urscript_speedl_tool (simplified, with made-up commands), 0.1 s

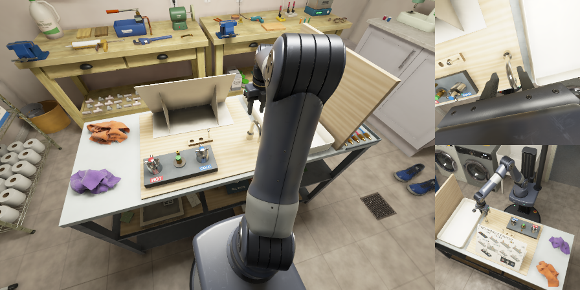R 160 493 572, 0 100 0, 96 0 27, 42. Base. Head -17 52. Camera 682, 0 79 62, 100 0 0

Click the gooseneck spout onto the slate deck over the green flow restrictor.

speedl(in_tool([-0.007, -0.003, 0.107, 0.01, -0.04, -0.09]), a=5)
rq_move(157)
set_base([0.000, 0.000, 0.00])
set_head([0.00, 0.00])
